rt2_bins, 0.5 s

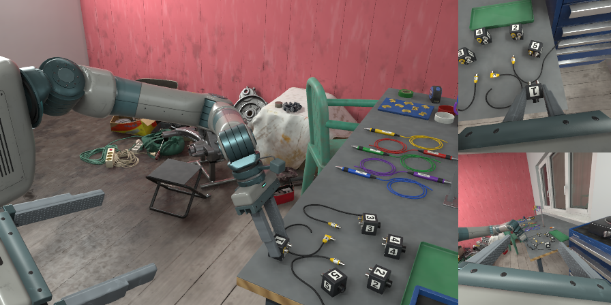R 577 -11 334, 16 97 -19, 93 -21 -31, 128. L 589 404 48, 43 5 -90, 13 -99 1, 39. Camera 974 -295 705, -53 70 -47, 80 60 1

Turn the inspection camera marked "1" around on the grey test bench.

0 128 128 128 128 128 128 0 126 114 128 128 129 200 255
